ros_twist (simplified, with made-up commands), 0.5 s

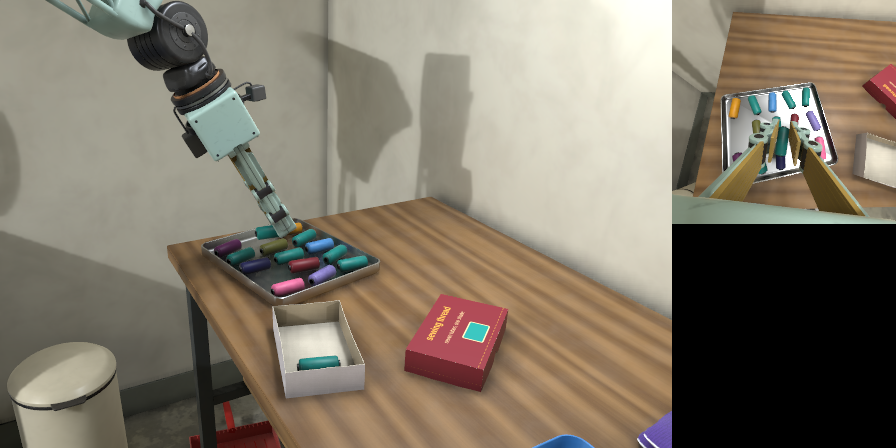R 1107 207 97, 46 -4 -88, -11 -99 -1, 21. Base. Camera 747 -680 484, 43 82 -38, 89 -46 1

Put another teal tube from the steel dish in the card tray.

twist: {linear: {x: -0.035, y: -0.235, z: -0.002}, angular: {x: 0.00, y: 0.00, z: -0.19}}
gripper: {position: 0.019}
cmd_vel: {linear: {x: 0.000, y: 0.000}, angular: {z: 0.000}}
